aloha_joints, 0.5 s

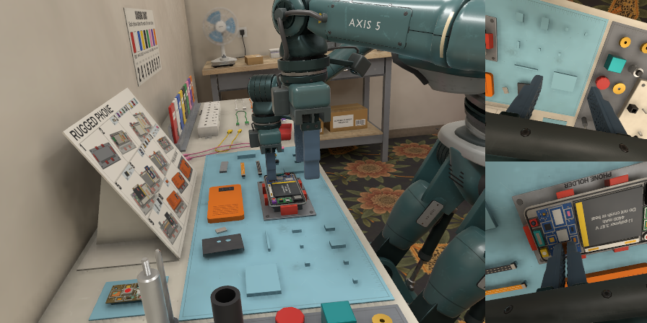R joints 52 18 -66 94 -125 102 -115, 432 -45 45, -1 0 -100, 0 100 0, 5. L joints 79 64 -72 116 89 -99 51, 403 282 197, 0 0 -100, 0 100 0, 62. Torso joints 370. Base. Camera 497 817 408, 0 -94 -35, -100 3 -9
[1.373, 1.118, -1.258, 2.026, 1.548, -1.730, 0.895, 0.56, 0.912, 0.311, -1.145, 1.645, -2.183, 1.772, -2.006, 0.05, 0.370, 0.000, 0.000, 0.000]

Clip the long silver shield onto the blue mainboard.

[1.317, 0.832, -1.332, 1.783, 1.414, -1.658, 1.049, 0.26, 0.944, 0.558, -1.120, 1.846, -2.059, 1.772, -2.025, 0.36, 0.370, 0.000, 0.000, 0.000]
